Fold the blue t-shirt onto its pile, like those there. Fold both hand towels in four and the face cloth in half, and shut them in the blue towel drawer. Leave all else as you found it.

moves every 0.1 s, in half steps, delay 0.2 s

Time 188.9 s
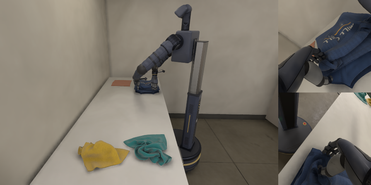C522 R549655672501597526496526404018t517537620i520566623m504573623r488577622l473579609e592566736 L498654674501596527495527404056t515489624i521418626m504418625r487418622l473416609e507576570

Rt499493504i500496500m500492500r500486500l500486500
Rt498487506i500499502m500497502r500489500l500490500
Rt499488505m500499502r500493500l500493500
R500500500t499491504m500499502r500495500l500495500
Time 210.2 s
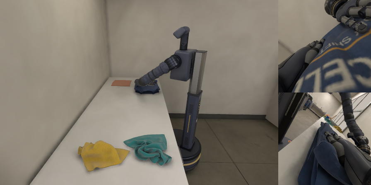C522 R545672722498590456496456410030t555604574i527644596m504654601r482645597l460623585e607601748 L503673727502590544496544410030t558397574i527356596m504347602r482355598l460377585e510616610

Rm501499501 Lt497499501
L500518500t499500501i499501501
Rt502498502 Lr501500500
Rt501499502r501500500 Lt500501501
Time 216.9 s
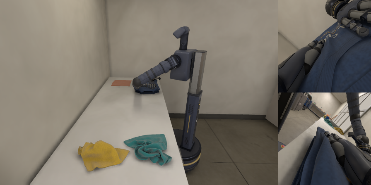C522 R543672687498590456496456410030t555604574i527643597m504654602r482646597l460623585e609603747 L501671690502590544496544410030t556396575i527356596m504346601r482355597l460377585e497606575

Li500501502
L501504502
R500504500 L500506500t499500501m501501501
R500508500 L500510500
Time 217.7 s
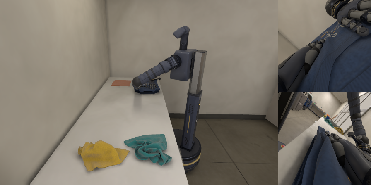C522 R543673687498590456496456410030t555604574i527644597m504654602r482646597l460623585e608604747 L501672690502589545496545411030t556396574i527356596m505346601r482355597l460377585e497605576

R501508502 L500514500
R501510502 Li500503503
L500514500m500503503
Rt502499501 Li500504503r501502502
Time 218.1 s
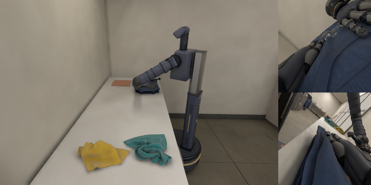C522 R543673686499590457496457410030t555604574i527644597m504654602r482646597l460623585e608604746 L501672690502589545497545411031t556396574i527355596m504345601r482355597l460377585e497605576

R502510504 Lt500500501m500503503
Li500504504m500503503
R501510502 L499516498t500501500
Rt501499502 Lt501501500i500504505
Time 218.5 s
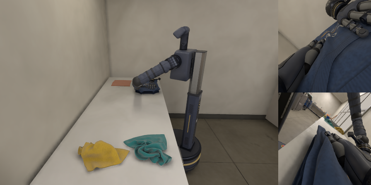C522 R543673687499590457496456410030t555604574i527644597m504654602r482646597l460623585e608604746 L501672691502589545497545411030t556396574i527356595m504346601r482355597l460377585e497605577

R501510502 L499514498t500500501m500503504
L499514498r500501502
Lm500504504
Ri501499501 Li500504505
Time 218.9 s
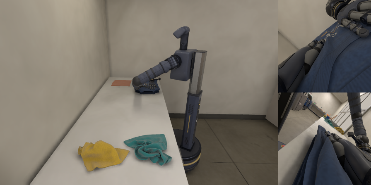C522 R543673687499590456496456410030t556604574i526644596m504654602r482646597l460623585e608604746 L501672691502589545497545411030t556396574i527356596m504346601r483355597l460377585e497605577

hold
Rt501498502
hold
Lt499500500m501503504r500501501
hold
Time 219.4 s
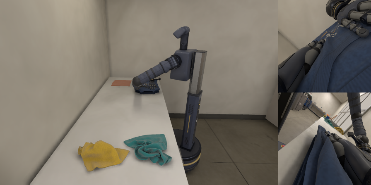C522 R543673687499590456496456410030t555604574i527644597m504654602r482646597l460623585e608605746 L501672691502589546497546411030t556396574i527357597m504347602r482355598l460377585e497605577

R501488502i500499501 L500494500
R502450504499500503500 L498456501i500504505
R501416502t501500501 L496424502494502501500
R501400502t500501499i500501499e515450528 L496404502i500500501m500500499r500500499
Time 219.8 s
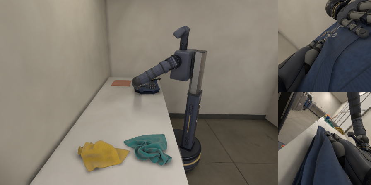C522 R543671687499590457496457410031t556603576i527643597m504654602r482646597l460623585e610603748 L501671690502589545497545411028t555396574i527358599m505348604r482356598l460377585e498607574

R508416512500506500500t499502499 L495416485496498500500t501500500i500497497m499498497r500499499
R518442536503520497500 L485444454494494501500i500497496m499497497
R526460552505530496500 L482464431491492500500
R530468557506534495500t499501500 L481470425491490500500i500500499
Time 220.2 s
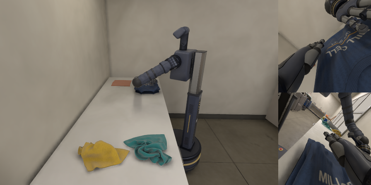C522 R544652689497590457493457410031t556603575i527644597m504654602r482646597l460623585e617593754 L500653688502591541497541409028t556396574i527358599m504348603r482355598l460377585e497603566

R530468557506534495500t501500500e577458515 L481470425493490499500i500501500
R528466557506532495500e573456511 L481472425493490499500i500501500
R526468556506532495500t499501500e575460505 L479472426490490498500i500496495
R528470556506534495500t501500500e572464500 L479472426490490498500
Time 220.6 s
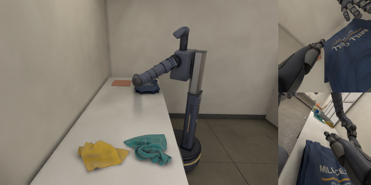C522 R550645702490592463469462413030t556604575i527644597m504654602r482646597l460623585e634584757 L496646672499593536504536407027t556396574i526361602m504347602r482355598l460377585e499596551

R528468557506534495500 L482470427491490500500
R530468557506532495500t497501500 L482470427491490500500
R529466555508532494500t499500500 L479470426490490498500
R528468556508534494500t499500500 L479472426490490498500i500501500
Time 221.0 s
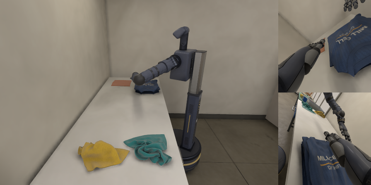C522 R556638714485595471447468422030t557603575i527644597m504654602r482646597l460623585e650576756 L491640655497595530511530405028t556396574i526359601m504347602r482355598l460377585e503587538

R526466556506534495500 L479472426493490499500i501497496
R526468556506532495500 L479472426493490499500
R528468556506532495500 L479470426490490498500
R528468556506532495500 L482470427490490498500
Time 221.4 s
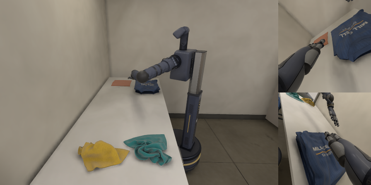C522 R562631727483597480427474436030t555604574i527644597m504654602r482646597l460623585e663570753 L487634639496597524519524405028t556396574i526361602m504347602r482355598l460377585e510577526

R528468556508534494500 L480472428491490500500
R528466556508534494500 L479472426491490500500i500501500
R520474544505526498500 L484476441493492499500i500497496
R509488520 L492488473
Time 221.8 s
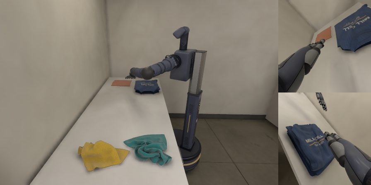C522 R568624739483598490413480455030t555604574i527644597m504654602r482646597l460623585e674566747 L482628623495598517527518405028t556396574i527359600m504347602r482355598l460377585e518568517

R502500505502502499500
hold
Li500501500
Li500497496
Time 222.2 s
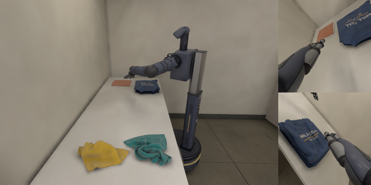C522 R570622743483598493409482462030t555604574i527644597m504654602r482646597l460623585e676565746 L481625617495599515529516406028t556396574i526359600m504347602r482355598l460377585e521567516

hold
R499500498
R499500498 L500500500
Li500501500
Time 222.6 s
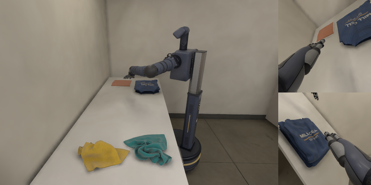C522 R570622743483598493409482462030t555604574i527644597m504654602r482646597l460623585e676565746 L481625617495599515529516406028t556396574i526359601m504347602r482355598l460377585e520567516

Li501498497
Li501497496
Li501496496
Lt510508504i499501501m500502502
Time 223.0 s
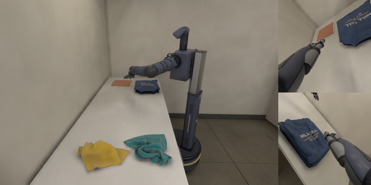C522 R570622743483598493409482462030t555604574i527644597m504654602r482646597l460623585e676565746 L481625617495599515529516406027t556396574i526361602m504347602r482355598l460377585e521567516

Lt522533520i497513512m500510509r501506506l501501502
Lt514562538i496523518m500525518r503516514l503503504
Lt480585544i496531520m500538519r504524517l507509510
Lt442586530m500536513r504525515l510515514
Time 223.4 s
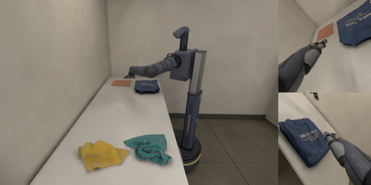C522 R570622743483598493409482462030t555604574i527644597m504654602r482646597l460623585e676565746 L481625617495599515529516406039t572414586i525366608m504353608r483358601l460378586e521567516

Lt445557512i498513506m500522505r502517509
Lt465529499r501514506l504507505
Lt489511497l502504503
Lt496504499
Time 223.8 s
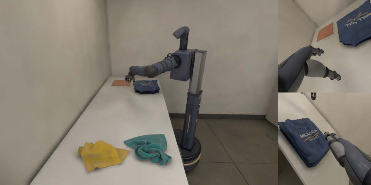C522 R570622743483598493409482462030t555604574i527644597m504654602r482646597l460623585e676565746 L481625617495599515529516406096t522506625i521394624m504393625r487386619l471393600e521567516

Rl499501498
Rt507495502i499497504m500498501
Rt522473517i497487514m500489510r501496504l500501499
Rt518444535i495475521m500474518r502488512l503498503
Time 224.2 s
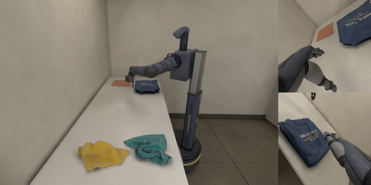C522 R570622743483598493409482462030t555604575i527644597m504654602r482646597l460623586e676565746 L481625617495599515529516406096t515512623i521394624m504394625r487393622l472395602e521567516

Rt489418546i495468522m500467519r504474519l506493508
Rt442410534m500470513r504470517l510485514
Rt447437516i499486507m500480506r503477510l508488511
Rt462465500m500487502r501488504
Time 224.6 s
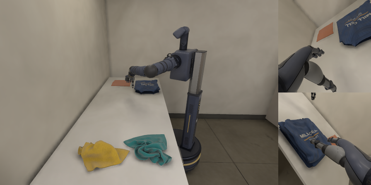C522 R570622743483598493409482462067t567537617i522615620m504623622r485625615l464618591e676565746 L481625617495599515529516406096t515512623i521394624m504394625r487393622l472395602e521567516

Rt485488497l502495504
Rr500498500
B500500496
B500500487
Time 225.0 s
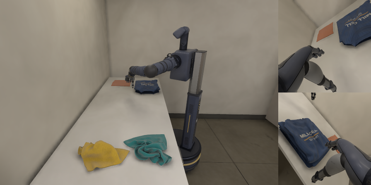C522 R570622743483598493409482462096t517489623i522606624m504606625r487608622l471605602e676565746 L481625617495599515529516406096t515512623i521394624m504394625r487393622l472395602e521567516

B500500476
R503500501 L501500502 B500500465
R504500503 B500500456
L501500502 B500500447
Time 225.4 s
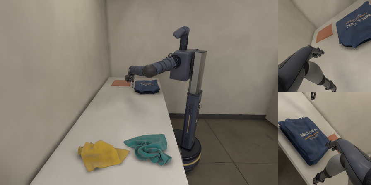C522 R574621744483598494408482465096t515488623i522606624m504606625r487607621l472605602e680565744 L481625622495599515526516405096t515512623i521394624m504394625r487393622l472395602e517567519

L501500502 B500500439
B500500432
B500500427
R503500500 L501498502 B500500423
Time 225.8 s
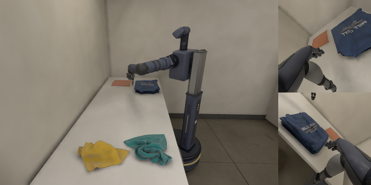C522 R597621750482598497403482482096t515488623i522606624m504606625r487607621l472605602e704565728 L483626646498599516508516402096t515512623i521394624m504394625r487393622l472395602e498567541

B500500421
B500500420
L500500500 B500500420
B500500422
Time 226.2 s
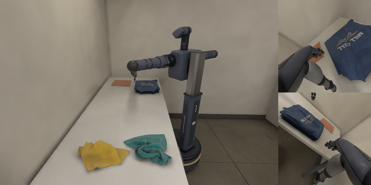C522 R628622750482598501402482505096t515488623i522606624m504606625r487607621l472605602e727565704 L493625676502599515485516402096t515512623i521394624m504394625r487393622l472395602e483567571

B500500426
B500500431
B500500437
R498500499 B500500444
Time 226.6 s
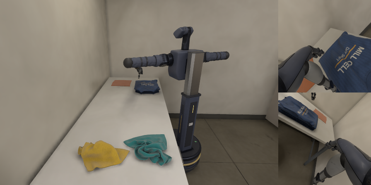C522 R657622744483598505405482527096t515488623i522606624m504606625r487607621l472605602e743565677 L509625702505599515464515408096t515512623i521394624m504394625r487393622l472395602e475567601

L499500497 B500500453
B500500463
B500500473
R498500501 L498500499 B500500483
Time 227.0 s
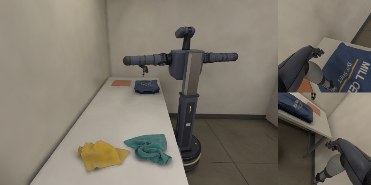C522 R676622736484598508411482542096t515488623i522606624m504606625r487607621l472605602e749565657 L523625717507599514449515415096t515512623i521394624m504394625r487393622l472395602e474567622

R496500501 L496500499
B495500499
B487500501
R501498496500500500500 B479500501
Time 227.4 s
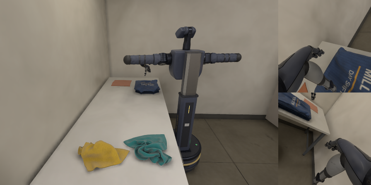C522 R681622733484598509413482546096t515488623i522606624m504606625r487607621l472605602e751565653 L527625721508599513446515417096t515512623i521394624m504394625r487393622l472395602e474567625

L502496492 B471500501
B463500500
R501498498 B455500500
B449500500
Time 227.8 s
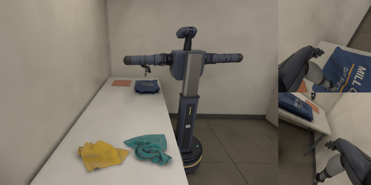C522 R682622723484598508413482545096t515488623i522606624m504606625r487607621l472605602e752565641 L528626711508599513446515417096t515512623i521394624m504394625r487393622l472395602e476567613

B444500501
B439500501
B434500500
B431500500
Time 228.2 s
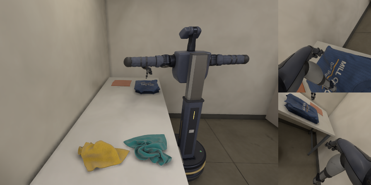C522 R684622701484598508413482545096t515488623i522606624m504606625r487607621l472605602e755565618 L531626688508599513446515417096t515512623i521394624m504394625r487393622l472395602e478567589

B430500500
B429500500
B428500500
B429500501
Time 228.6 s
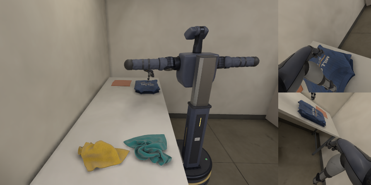C522 R688622671484598509413482545096t515488623i522606624m504606625r487607621l472605602e758565588 L534625659508599513446516417096t515512623i521394624m504394625r487393622l472395602e482567559

B432500501
B436500500
B440500500
B444500500
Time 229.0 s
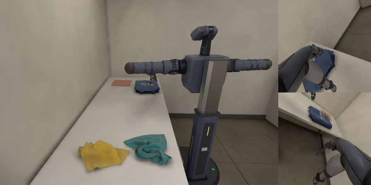C522 R691621645484598509413482545096t515488623i522606624m504606625r487607621l472605602e761565566 L537625632508599514446516417096t515512623i521394624m504394625r487393622l472395602e485567537

B450500500
B457500500
B464500500
B472500500
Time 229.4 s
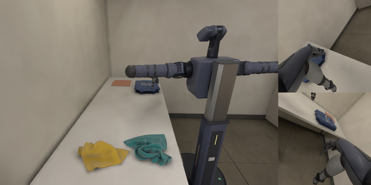C522 R694621618484598509413482545096t515488623i522606624m504606625r487607621l472605602e764565537 L540625605508599514446516417096t515512623i521394624m504394625r487393622l472395602e488567508

B480500500
B489500500
B496500501
B500500506
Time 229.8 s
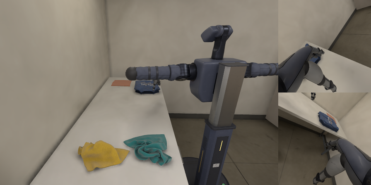C522 R695621607484598509413482545096t515488623i522606624m504606625r487607621l472605602e765565528 L542625595508599514446516417096t515512623i521394624m504394625r487393622l472395602e489567499

B501500513
B500500521
L499500498 B500500528
R499498497 B500500535
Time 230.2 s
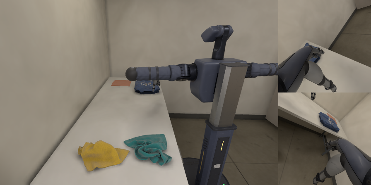C522 R693622609484598508412482543096t515488623i522606624m504606625r487607621l472605602e764565533 L539626593508599513448515416096t515512623i521394624m504394625r487393622l472395602e489567494

L499500497 B500500542
R497500503 B500500549
R497500501 L498500499 B500500555
B500500560
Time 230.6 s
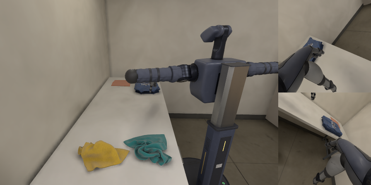C522 R679622615483598506407482533096t515488623i522606624m504606625r487607621l472605602e758566549 L529625581506599514458516411096t515512623i521394624m504394625r487393622l472395602e490567477

B500500565
B500500570
B500500574
R498500499 B500500577
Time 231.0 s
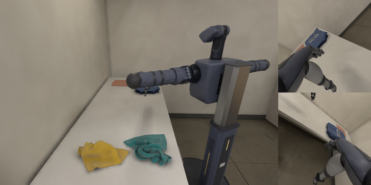C522 R656622622482598503403482515096t515488623i522606624m504606625r487607621l472605602e745566573 L514625561503599515475516404096t515512623i521394624m504394625r487393622l472395602e496566450

L500500497 B500500580
B500500582
B500500584
B500500585
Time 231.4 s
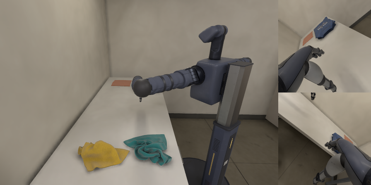C522 R625622625482598499402482492096t515488623i522606624m504606625r487607621l472605602e723566598 L502626532500599516498516401096t515512623i521394624m504394625r487393622l472395602e510566420

L500500500500498500500 B500500585
B500500584
B500500583
B500500581
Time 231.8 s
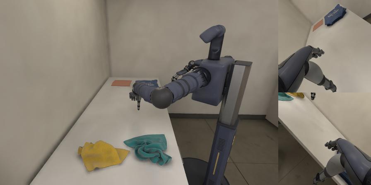C522 R592622619483598494407482468096t515488623i522606624m504606625r487607621l472605602e694566618 L496626499496599515524516404096t515512623i521394624m504394625r487393622l472395602e533566392

B500500578
B500500575
B500500571
B500500567
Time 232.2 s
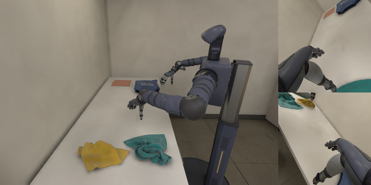C522 R567622609485598491416482449096t515488623i522606624m504606625r487607621l472605602e671566628 L498626471493599514543516411096t515512623i521394624m504394625r487393622l472395602e553566376

B500500561
L500500502 B500500556
R500500502 B500500550
B500500543
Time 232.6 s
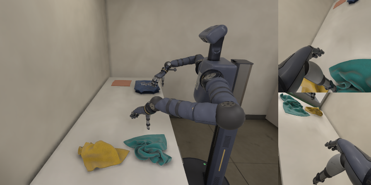C522 R543622592487598488429482432096t515488623i522606624m504606625r487607621l472605602e637566634 L506626442490599512562516423096t515512623i521394624m504394625r487393622l472395602e583566361

R502500502 B500500536
L500498502500502500500 B500500529
B500500522
B500500515
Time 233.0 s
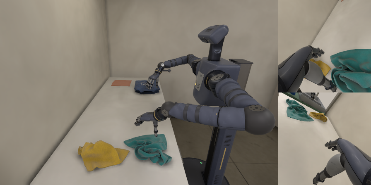C522 R532622582488598486437482424096t515488623i522606624m504606625r487607621l472605602e624566634 L513626429488599511570516431096t515512623i521394624m504394625r487393622l472395602e596566358

R502500502 L498500502
hold
hold
hold
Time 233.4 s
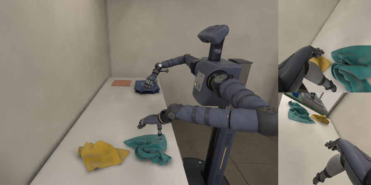C522 R529622577489598486441482421096t515488623i522606624m504606625r487607621l472605602e618565633 L516626423488599510573516434096t515512623i521394624m504394625r487393622l472395602e602567356

hold
hold
E504505
E510514
E514519
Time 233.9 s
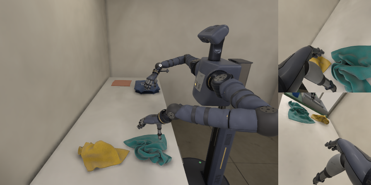C522 R529622577489598486441482421096t515488623i522606624m504606625r487607621l472605602e618565633 L516625424488599510573516433096t515512623i521394624m504394625r487393622l472395602e602567356

hold
hold
hold
hold
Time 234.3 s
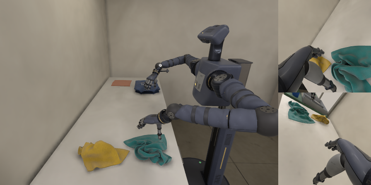C522 R529622577489598486441482421096t515488623i522606624m504606625r487607621l472605602e618565633 L516625424488599510573516433096t515512623i521394624m504394625r487393622l472395602e602567356

hold
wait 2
R504508460502494498500t500505501i499494501m500494500r500493500l500496502 L489506508498504498500t500495501i500510501m500506500r500506500l500504502
R510518421504488499500t500511501i499488501m500488500r500487500l501491505 L477512517496506497500t500489501i500517501m500513500r500512500l500509505
R511522405504484499500t500513501i500486501m500488500r500488500 L471516520496506497500t500486501i500515501m500512500r500512500
